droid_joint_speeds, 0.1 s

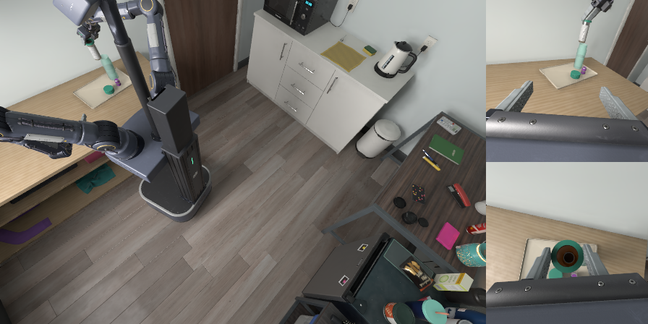R joints 34 36 53 89 110 -49 38, 625 -248 312, 59 1 -81, 2 -100 0, 52. L joints 44 29 -1 141 86 64 1, 361 175 222, 64 -74 -20, -75 -66 8, 110. Torso joints 540. Base. Camera -665 452 1186, 15 -46 -88, -88 -47 10

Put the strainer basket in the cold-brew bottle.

[0.24, 0.07, 0.04, -0.16, 0.12, 0.07, -0.37, 0.61, 0.00, 0.00, 0.00, 0.00, 0.00, 0.00, 0.00, 0.00, 0.000, 0.000, 0.000, 0.00]
